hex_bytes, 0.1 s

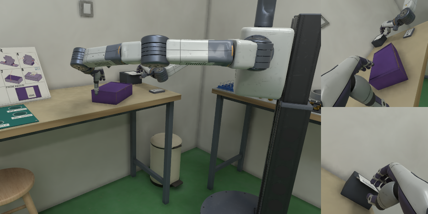R -130 283 1568, -48 59 65, -36 -81 47, 24, tips 15 27 124, 21 67 126, 4 67 125, -13 68 121, -28 70 109. L -281 259 1108, 2 93 38, -5 38 -92, 96, tips 17 11 123, 21 -106 124, 4 -107 125, -13 -107 122, -28 -103 103. Camera 1186, 1 31 95, 100 -3 0

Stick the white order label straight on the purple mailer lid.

800800800800800800BDA80080080080080080080080080080080080080080080080080080080080080032C93167175F82773677D80073E7CD7E67807CD7DA7CD7DA
